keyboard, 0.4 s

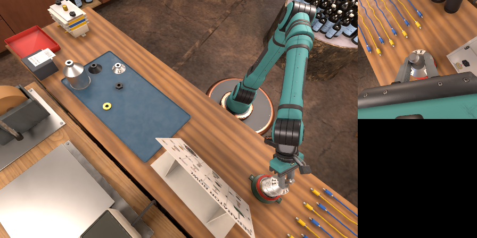R 460 708 118, 28 77 -58, -90 0 -43, 30. Base. Camera 874, 7 88 46, 100 -8 0

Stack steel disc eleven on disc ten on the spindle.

> d1 f1 z21
